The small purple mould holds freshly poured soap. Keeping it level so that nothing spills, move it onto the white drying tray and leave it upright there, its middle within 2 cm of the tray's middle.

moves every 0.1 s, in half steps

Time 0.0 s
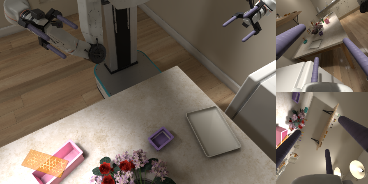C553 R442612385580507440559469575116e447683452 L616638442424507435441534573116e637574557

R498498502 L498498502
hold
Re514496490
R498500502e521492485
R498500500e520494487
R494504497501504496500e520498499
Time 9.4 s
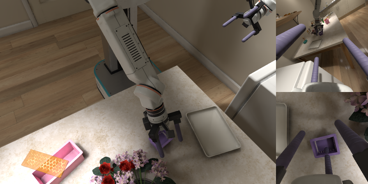C553 R532684323529589464461477411094e466565406 L617639443424507435441534573116e637574558

R500482502
R504464503
R512452504
R535448508
R558454515
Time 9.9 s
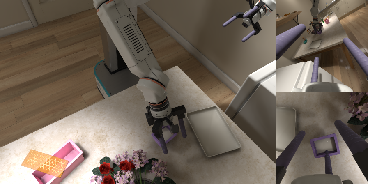C553 R536675324530588464461477411094e467560408 L616638443424507435441534573116e637574558

R576466518
R582482519
R582494519
R582498519
R582504521
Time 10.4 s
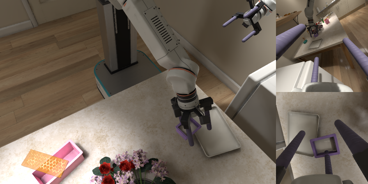C553 R559670328529589464461477411094e482562413 L617639442424507435441534573116e637574558

R582508521500500498500
R580512521
R576516518
R564518516
R547518511
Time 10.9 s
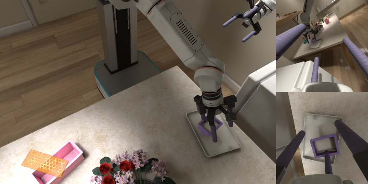C553 R581675333529589465461477411094e497575417 L617639443424507435441534573116e637574558

R527514506
R512510504
R502504502
hold
hold
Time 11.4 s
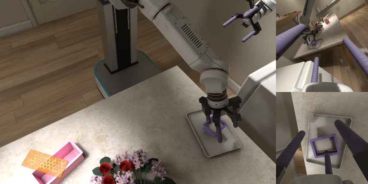C553 R586678334530589464461477411094e500580418 L616639443424507435441534573116e637574558

hold
hold
hold
R496496501
hold
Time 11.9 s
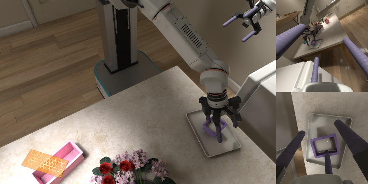C553 R586678334530589464461477411094e500579418 L617639443424507435441534573116e637574558

hold
hold
R495504503
R495512503
R496518501
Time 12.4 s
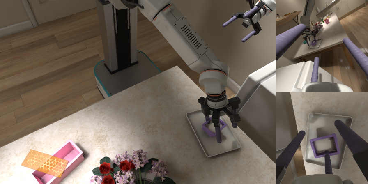C553 R585679334530589464461477411094e500580418 L617639443424507435441534573116e637574558

R496518499
R498512502498502502500
R498506502498502502521
R497500504500500500500
hold
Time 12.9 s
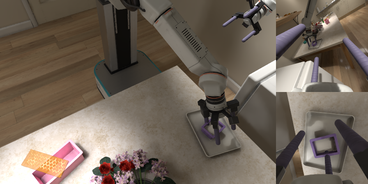C553 R585683334529589464461476411104e501583418 L617639443424507435441534573116e637574558

hold
hold
R493488505
R490474511
R483452518
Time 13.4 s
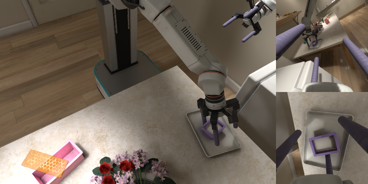C553 R584681335529589464461476411115e501579418 L617639442424507435441534573116e637574558

R478434525
R478426527
R478428527
R478428525
R480430521
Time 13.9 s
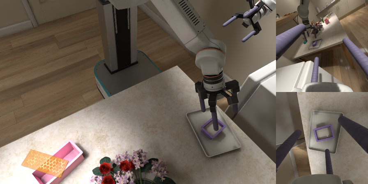C553 R579662342529588463461476411115e495558423 L617639443424507435441534573116e637574558

R485446516
R490464511
R493482505
hold
hold
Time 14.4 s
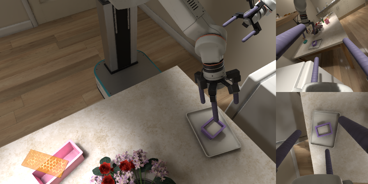C553 R577654344529589464461477411115e492551425 L617639443424507435441534573116e637574558

R498498502
hold
hold
hold
hold
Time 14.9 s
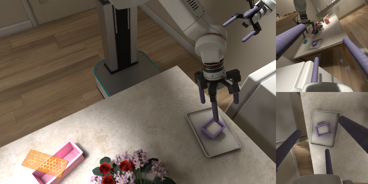C553 R577654344529589464461477411115e492551425 L617639443424507435441534573116e637574558

hold
hold
hold
hold
hold
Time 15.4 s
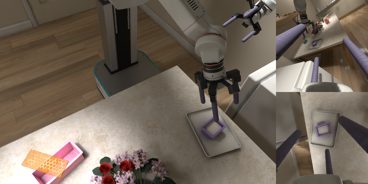C553 R577654344529589464461477411115e492551425 L617639443424507435441534573116e637574558

hold
hold
hold
hold
hold
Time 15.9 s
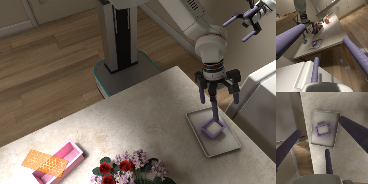C553 R577654344529589464461477411115e492551425 L617639443424507435441534573116e637574558

done
